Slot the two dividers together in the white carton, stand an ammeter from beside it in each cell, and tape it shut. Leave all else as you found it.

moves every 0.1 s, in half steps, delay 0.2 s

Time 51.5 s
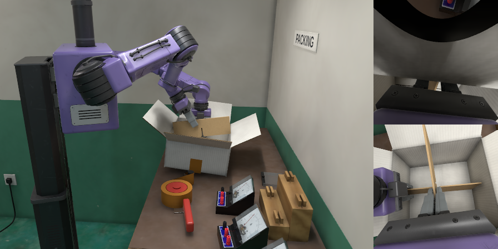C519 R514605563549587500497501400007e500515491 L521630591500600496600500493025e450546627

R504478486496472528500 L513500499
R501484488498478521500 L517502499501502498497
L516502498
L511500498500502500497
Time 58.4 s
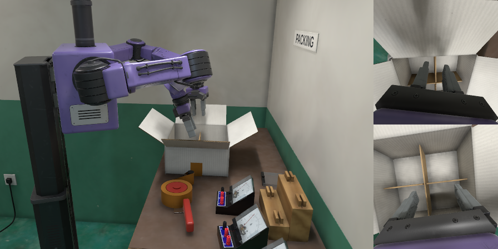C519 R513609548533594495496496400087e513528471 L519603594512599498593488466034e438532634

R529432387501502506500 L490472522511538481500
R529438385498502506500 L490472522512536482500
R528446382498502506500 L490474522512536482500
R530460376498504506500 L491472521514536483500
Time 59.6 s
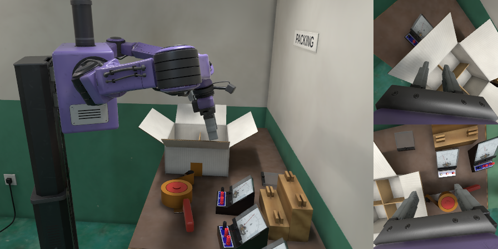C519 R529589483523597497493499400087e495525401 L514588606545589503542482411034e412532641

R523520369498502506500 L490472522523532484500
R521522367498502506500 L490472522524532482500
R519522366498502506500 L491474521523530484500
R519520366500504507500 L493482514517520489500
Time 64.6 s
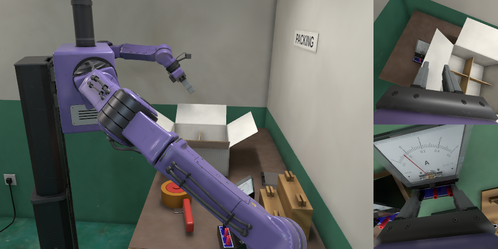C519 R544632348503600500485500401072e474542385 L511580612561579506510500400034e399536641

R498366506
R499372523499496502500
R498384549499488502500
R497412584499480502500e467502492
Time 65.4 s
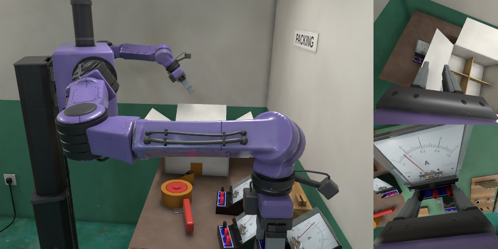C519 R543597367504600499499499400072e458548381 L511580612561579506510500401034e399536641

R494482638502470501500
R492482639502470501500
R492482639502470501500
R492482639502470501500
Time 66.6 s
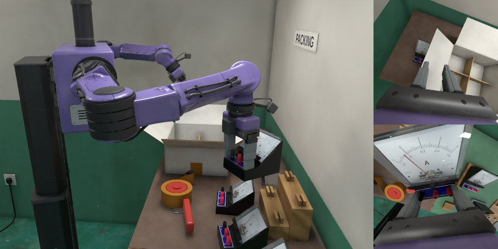C519 R540587440502600500551499414072e475537385 L511580612561579506510500401034e399536641

R493482637503470499500
R492482639502470501500e581456566
R492486639502470501500
R492490639502470501500
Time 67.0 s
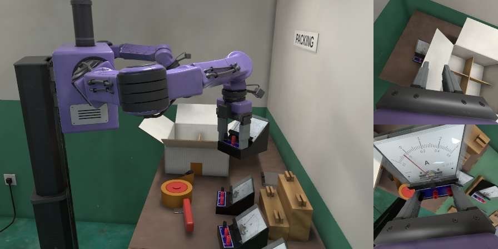C519 R539584464502600500565499424072e489528395 L511580612561579506510500401034e399536641

R492494639502470501500
R491498640503470499500
R492502641504470501500
R491508640504470501500
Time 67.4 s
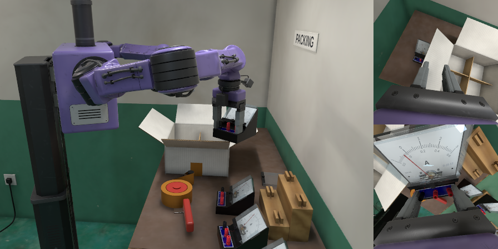C519 R538582488502600501578499437072e502522411 L511580612561579506510500401034e399536641

R492514639502470501500
R492522639503470499500
R493528637503472499500
R491532636503472499500
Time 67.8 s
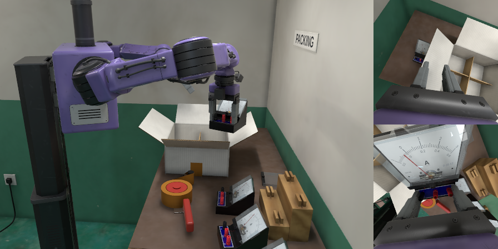C519 R537584512501600501588499453072e511520432 L511580612561579506510500401034e399536641

R491536636503472499500
R491538636503470499500
R491538636504470501500
R491538633503470499500
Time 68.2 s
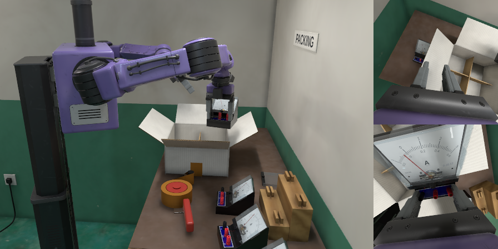C519 R536590536501600502595499468072e515523455 L511580612561579506510500401034e399536641

R490542630503472499500
R491554621503474499500
R492564603503478499500
R493550568503486499500
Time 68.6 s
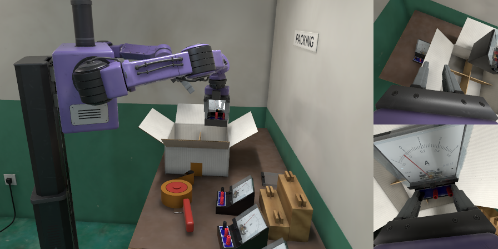C519 R535598559501600502599500485072e511529478 L511580612561579506510500401034e399536641

hold
R496508509
hold
hold
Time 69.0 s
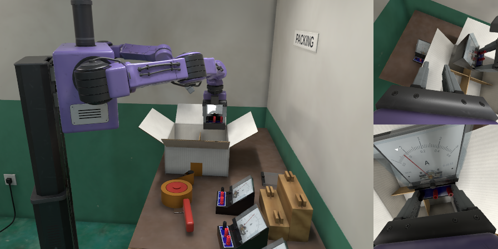C519 R534604567501600503600499491072e507534487 L511580612561579506510500401034e399536641

R499500502502500501500
hold
R500516500
R500548500502500501500
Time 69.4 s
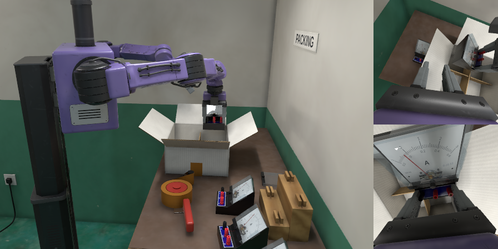C519 R534604567501600503600500491072e507535487 L511580612561579506510500400034e399536641

R502580501
R502594501
R502598501
R499596502
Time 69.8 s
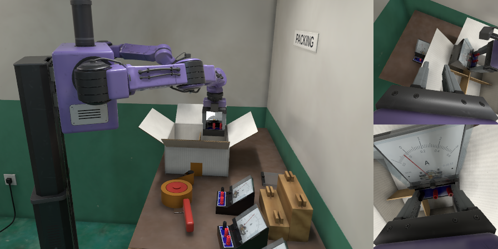C519 R534616567500600504600501491072e507542489 L511580612561579506510500401034e399536641

R497588501
R497574501
R500558500
R500544500
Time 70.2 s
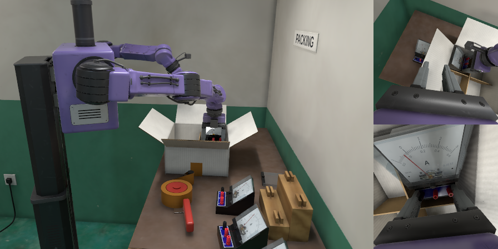C519 R534633568500600504600501491072e503551492 L511580612561579506510500401034e399536641

R500528500501500498510
R500514500500498500509
hold
hold
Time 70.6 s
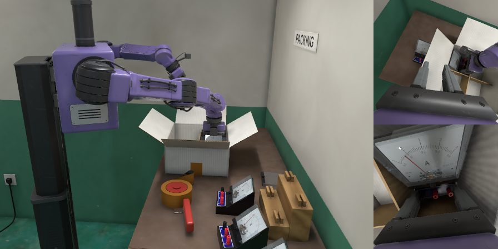C519 R534639568500600504600500491081e501555494 L511580612561579506510500401034e399536641

hold
hold
R501462498 L498508506490506508506
R502422497 L494514513479510517500
R502388497 L491518518472514524500
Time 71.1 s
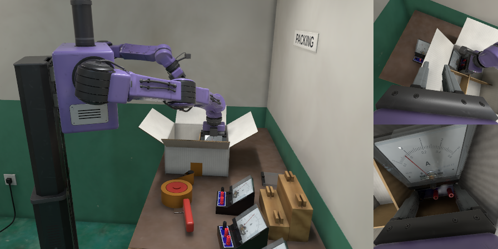C519 R534639568500600504600501492081e501555494 L511580612561579506510500400034e399536641

R500382493501502498500 L491516518469516525500
R503384478502508497500 L491516518469518525500
R507394457503514495500 L492516516469518525500
R514414428507522490500 L490516515467518524500
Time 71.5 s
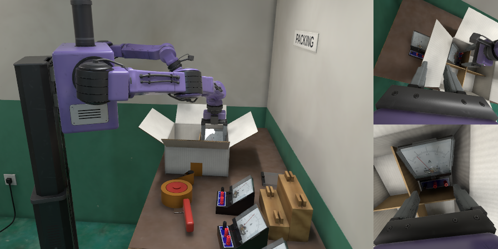C519 R534620567501600504600499491081e508542487 L509584615549586487503483401040e401535641

R519434402512530486500 L492514516467516524500
R522452385513534484500 L492512516468516522500
R523460379516536484500 L490512515468516522500
R524464377516536484500e507478353 L489512517467518521500
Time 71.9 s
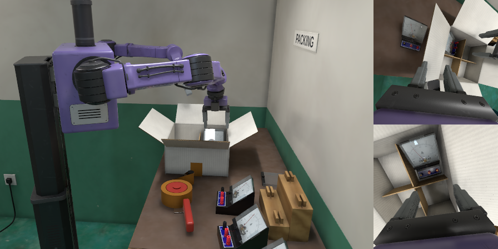C519 R537605554509599509597493477081e515531466 L507587619533588465496464407040e406534641

R524464377517538485500 L489514519465518520500
R524464377517538485500 L491516521465516520500
R524464377520536484500 L491518518465516520500
R524466377520536484500 L491522518466516518500
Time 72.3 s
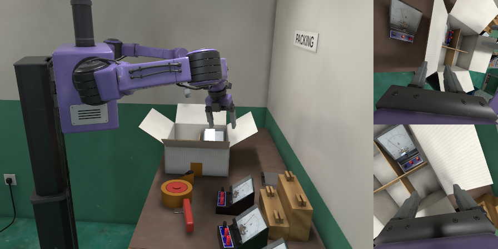C519 R542598532522596516588487455081e515527439 L506589622517581444493444417040e415534641

R524466377522536486500 L491528518466516518500
R524466377523536487500 L491532521464514517500
R524464377525534488500 L492530519467514517500
R524464377525534488500 L496520514476508511500
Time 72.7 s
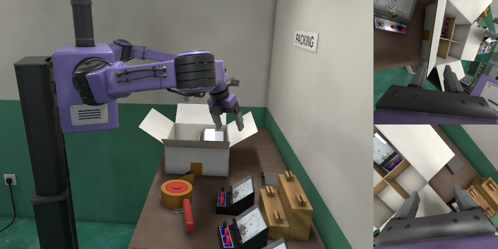C519 R546591510536591522575487435081e506527415 L504593625501568427493427432040e428536638

R524462377527532489500
R523464376527532489500 L497502501
R521464382527530489500
R516476419519520493500
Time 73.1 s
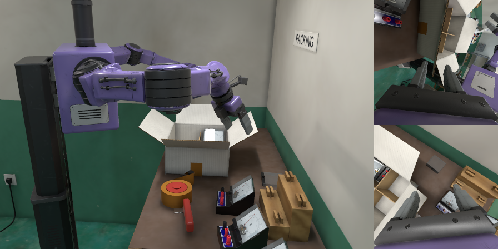C519 R551584488547584528559494419081e489533394 L503596628493557418495418443040e436540636

R509488461509510497500
hold
hold
hold
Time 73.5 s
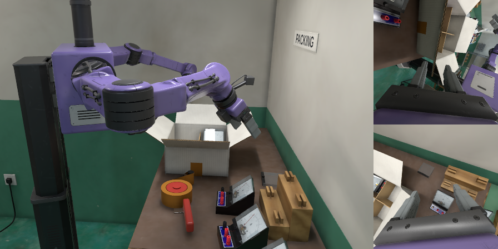C519 R553580475554578531549501413081e479537387 L503596627494557418495418443040e435539636

L497514476
R498500499 L493530452500502500500
L493544435
L493544438501502503500
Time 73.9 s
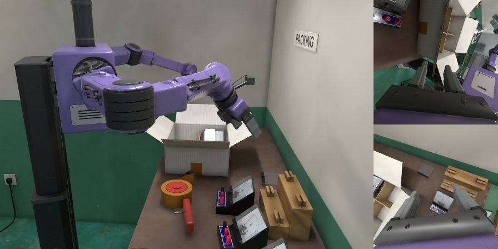C519 R553580475554578531549500413081e479537387 L503598625493557418495418443040e434540637

L496530456
L497514479
hold
L500500500500500500496
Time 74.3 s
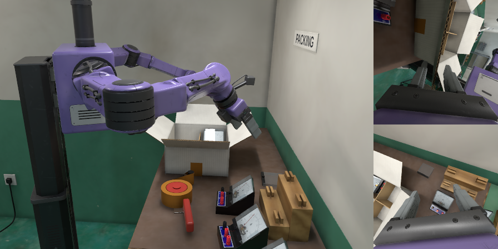C519 R553580475554578531549500413081e479537388 L502605616492557419495418443040e432541637

hold
L500500500500500500496
hold
L500500500500500500496
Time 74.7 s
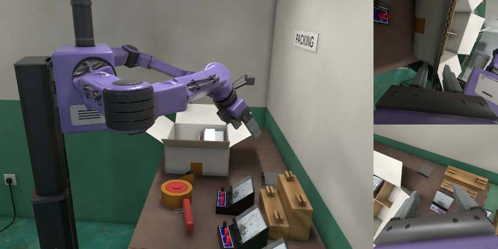C519 R553580475554578531549500413081e479537388 L502605615492557419495418443033e432541637

hold
L500500500500500500496
hold
L500500500500500500496
